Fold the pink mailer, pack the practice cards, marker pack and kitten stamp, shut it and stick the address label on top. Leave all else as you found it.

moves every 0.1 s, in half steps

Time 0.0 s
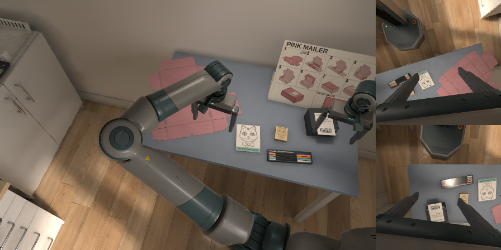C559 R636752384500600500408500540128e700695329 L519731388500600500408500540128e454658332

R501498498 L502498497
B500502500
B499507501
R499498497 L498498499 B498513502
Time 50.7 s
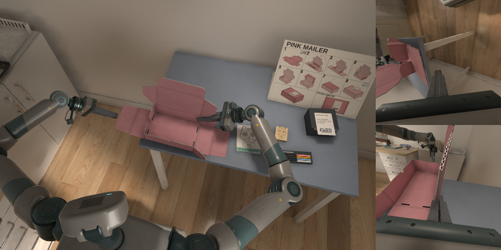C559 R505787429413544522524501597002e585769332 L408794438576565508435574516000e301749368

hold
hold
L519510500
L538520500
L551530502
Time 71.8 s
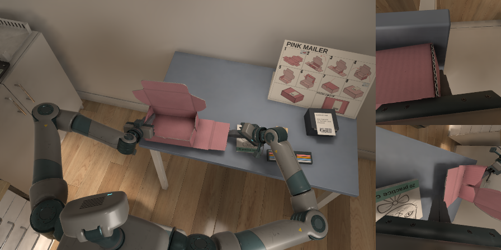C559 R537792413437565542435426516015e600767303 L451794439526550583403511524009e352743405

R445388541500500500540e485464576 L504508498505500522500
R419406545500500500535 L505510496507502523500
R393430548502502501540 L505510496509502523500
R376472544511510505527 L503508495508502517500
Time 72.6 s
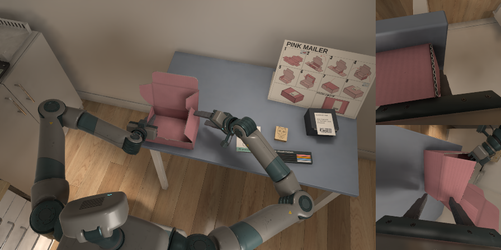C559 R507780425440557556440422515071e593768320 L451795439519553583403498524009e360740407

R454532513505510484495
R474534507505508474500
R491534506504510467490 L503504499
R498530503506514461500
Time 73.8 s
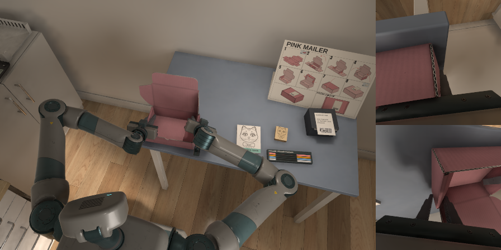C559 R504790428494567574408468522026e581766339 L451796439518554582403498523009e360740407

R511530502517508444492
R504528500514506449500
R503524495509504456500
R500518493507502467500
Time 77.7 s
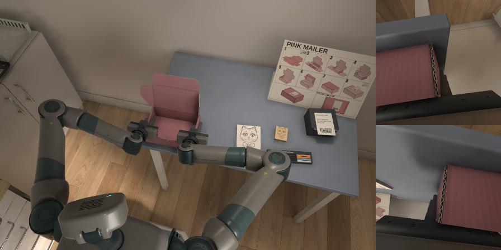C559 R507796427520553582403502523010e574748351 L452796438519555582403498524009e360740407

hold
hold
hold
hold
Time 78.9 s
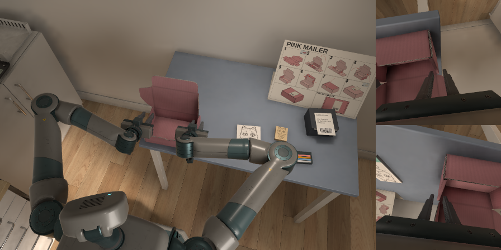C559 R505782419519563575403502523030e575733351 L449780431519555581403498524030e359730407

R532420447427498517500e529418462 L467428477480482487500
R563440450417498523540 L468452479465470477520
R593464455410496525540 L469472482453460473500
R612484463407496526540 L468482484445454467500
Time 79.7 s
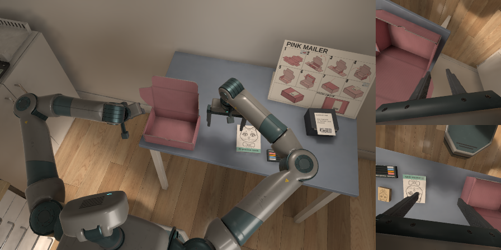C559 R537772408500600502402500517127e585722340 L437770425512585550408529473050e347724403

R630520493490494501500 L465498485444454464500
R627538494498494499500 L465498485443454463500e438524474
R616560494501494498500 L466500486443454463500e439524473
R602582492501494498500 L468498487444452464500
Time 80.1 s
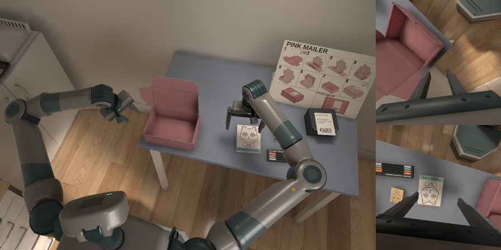C559 R557779408499600500401499514127e591726332 L432770423521594526426532441050e338727399

R575574491 L468498487444452464500
R545550493 L468498487444452464500
L470496488444452464500
L470496488443454463500
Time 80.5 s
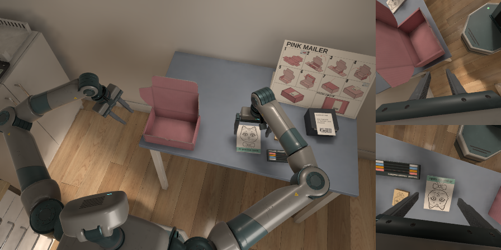C559 R565787407500600500401500512127e594731328 L427770421535593504451522416050e328732394

L472494489443454463500
R499500497 L470494491444454464500
L477492492455462471500
hold
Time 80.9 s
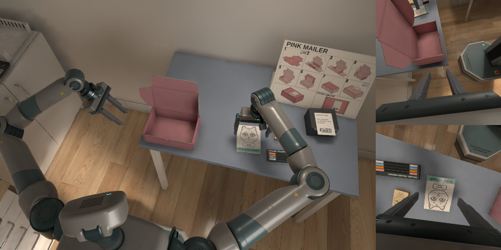C559 R565787407500600500401500513127e594731327 L423769420553584489475503403050e318738387

hold
L498498499497496498500
hold
hold
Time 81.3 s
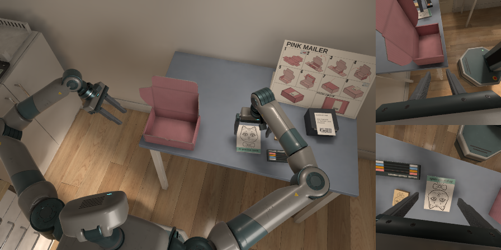C559 R565787407500600500401500513127e594731327 L423769420555582488478500402050e317739385

R498524499
R497548501
R497564501
R500562500
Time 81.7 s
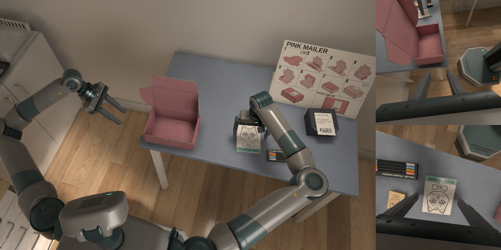C559 R564794407500600500401500513127e594734328 L423769420555582488478500402050e317739385

R500550500
R499538497e500514500
R499522497e499506502
hold
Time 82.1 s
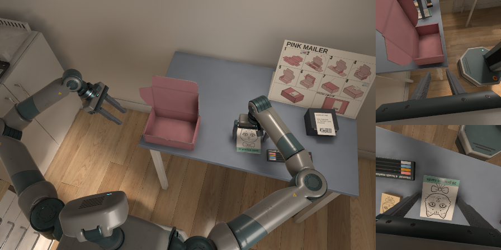C559 R564800407500600500401500513127e594737327 L423769420555582488478500402050e317739385

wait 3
R501500498500500500463
hold
hold
R498498499
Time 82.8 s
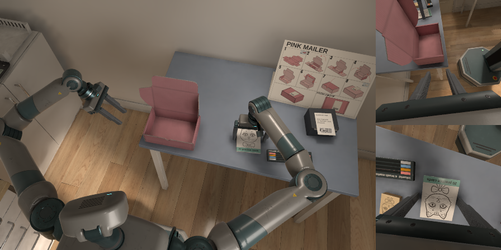C559 R564801407500600500401500513111e595737327 L423769420555582488478500402050e317739385

hold
hold
R499474497
R501432498
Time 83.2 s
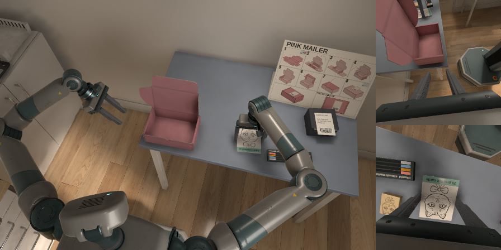C559 R564799407500600500401500513109e594737327 L423769420555582488478500402050e317739385

R497392498503500499500
R489368498510502499500
R470374491517504496500 L499498497
R443390482522504495500
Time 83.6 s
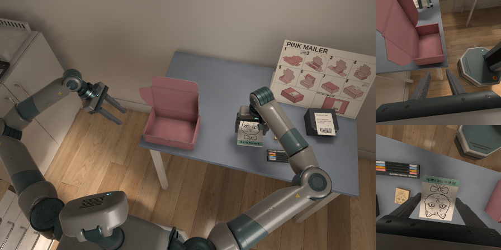C559 R562780407501600506401500514109e595729326 L423769420555582488478500402050e317739385

R414422471527506496500
R391452463528506497500e504476486
R379478458528506497500
R372492456528506497500
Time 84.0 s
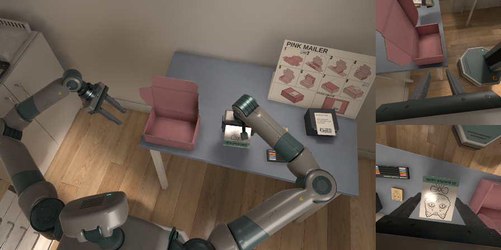C559 R545772401505598522402501517109e596725323 L423769420555582488478500402050e317740385

R369500459528506497500
R366502464528506497500
R365502473525506497500
R362504485521504497500
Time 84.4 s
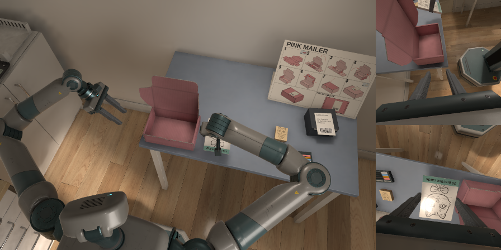C559 R524773396509593536402501521109e592724329 L423769420555582488478500402050e317740385

R362504500516502498500
R362506511
R363506521e400486612
R365506530
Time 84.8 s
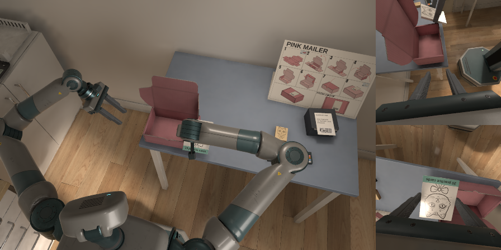C559 R502774398510591540402501522109e579722346 L423769420555582488478500402050e317739385

R370502543502500501500
R377498559
R391492577
R408484595
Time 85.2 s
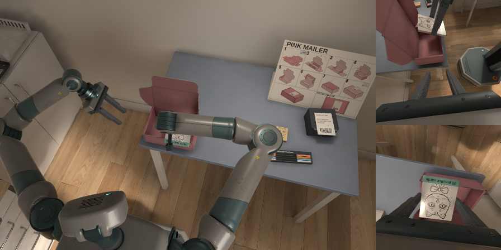C559 R484774406510591540403501522109e561720362 L422769420555582488478500402050e317739385

R434482588
R462486559
hold
R497494508
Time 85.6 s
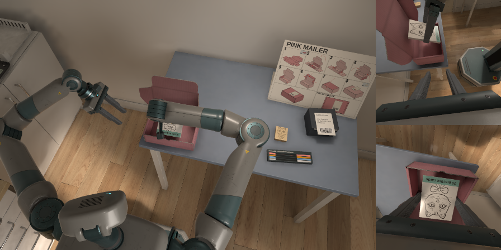C559 R476772418510591541403500522109e551719367 L422769420555582488478500402050e317739385

hold
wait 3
R502496497
R503496495
hold
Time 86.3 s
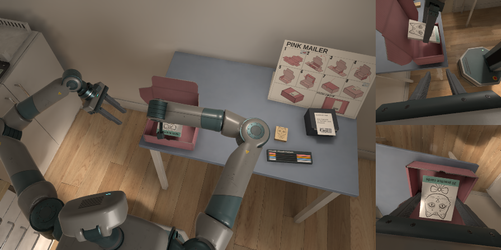C559 R476772418509591541402500522109e551719367 L422769420555582488478500402050e317739385

hold
R502498497
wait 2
R501542498
R501582498
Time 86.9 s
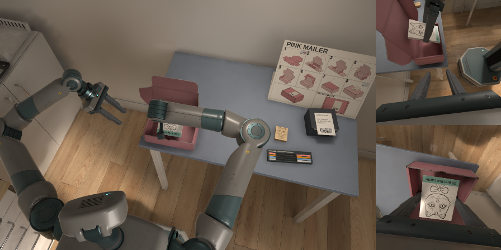C559 R476773418509591541402500522109e551720367 L422769420555582488478500402050e317739385

R503610499492502502500
R503606502482500505500
R503580502474500507500
R502556501471500508500
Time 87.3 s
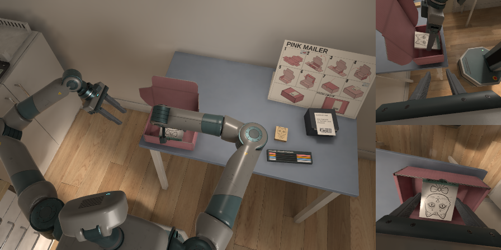C559 R476790418508594534403500523109e551730368 L422769420555582488478500402050e317739385

R500536500471500508500
R500528500471500508500
R502524501471500508500
R502522501472500506500
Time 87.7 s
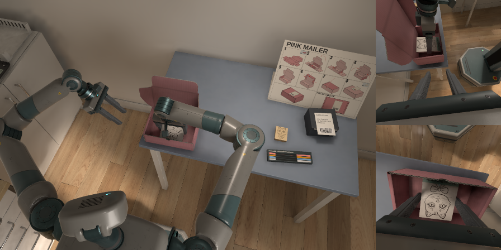C559 R476796419504598518403500523109e550734369 L422769420555582488478500402050e317739385

R502520501472500506500
R501518498474500507500
R501512498481500504500
R503506499489500502513
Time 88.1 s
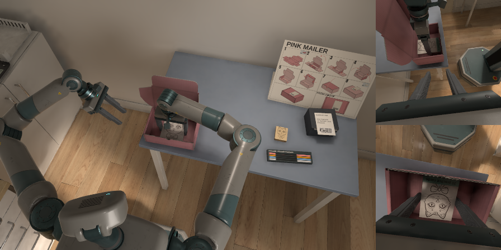C559 R476799419501600504403500523109e547737371 L422769420555582488478500402050e317739385

hold
R501498498
hold
hold
hold
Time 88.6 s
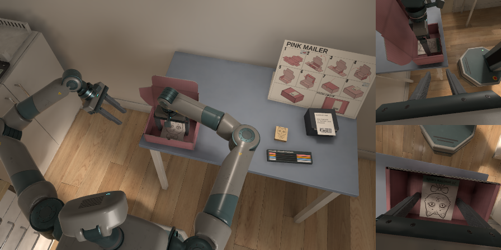C559 R476800419501600501403500522122e547737371 L422769420555582488478500402050e317739385

R499452490
R497408482
R502370475
R513364468
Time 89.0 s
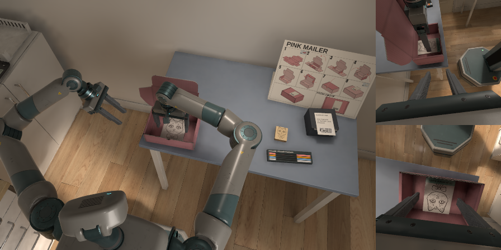C559 R476786417500600501403500523122e547731371 L422769420555582488478500402050e317739385

R544376464500504500500e535428475
R577400461500508500500e561422456
R610436459500520500500e587438439
R629466459499534502500e600462429
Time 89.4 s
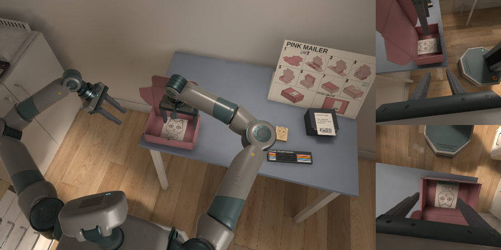C559 R488771411501600502404500529122e556719365 L422769420555582488478500402050e317739385

R639488461499542502500
R644496461497546501468
R645500463498548499500
R646500461498550499500
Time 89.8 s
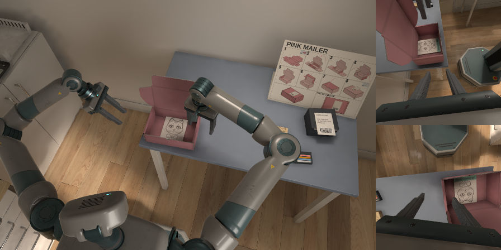C559 R511770406500600501415500552090e573717352 L422769420555582488478500402050e317739385

R646502461500550500500
R644502461500548500500
R644502461500548500500e572510411
R644502461498548499500e564506411
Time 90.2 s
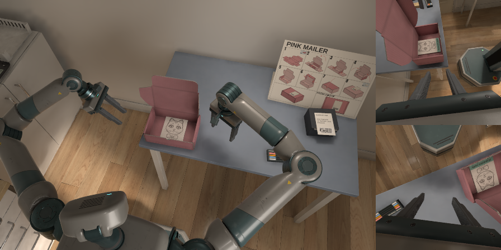C559 R534771400500600501432499573090e587720337 L423769420555582488478500402050e317739385

R645502463498548499500
R645502463498548499500
R645502463500548500500
R644502461500550500500
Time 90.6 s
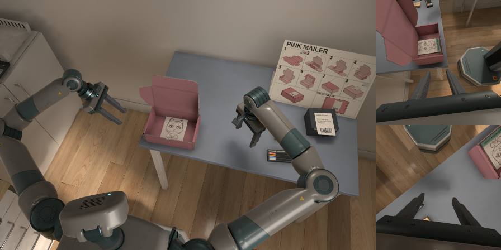C559 R558771394500600500454500589090e596721322 L423769420555582488478500402050e317739385

R644502461500550500500
R642502463500550500500
R642502463498548499500e526508434
R642506463499548497500e522508440
